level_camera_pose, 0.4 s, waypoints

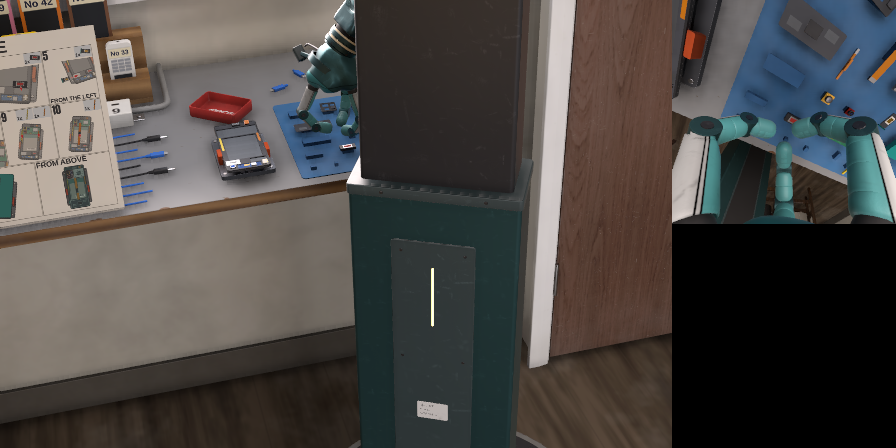R -39 934 1702, -1 100 -1, 97 1 24, 21, tips 0 -19 137, 16 9 137, -16 9 137. Base. Camera 979, -3 55 83, 100 5 0
R490733676499600499597501524021t500500500i500500500m500500500 B500500500

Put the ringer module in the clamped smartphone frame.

R492735676500600500597500524021
